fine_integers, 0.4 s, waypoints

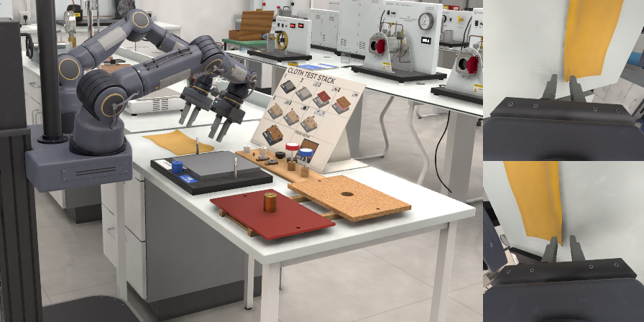R 519 1 41, -48 0 -88, 88 2 -48, 24. L 514 230 42, -47 -1 -88, -88 -2 47, 24. Base. Camera -487 -1898 593, 48 83 -28, 87 -50 2
51912,114,4128,-19236,-19639,4903,2365,51436,23030,4164,19618,-19219,-4833,2376,0,0,0

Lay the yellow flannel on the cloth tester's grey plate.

51628,227,8750,-21053,-21922,1430,2365,50920,22840,8805,21908,-21124,-1425,2376,1,9,2
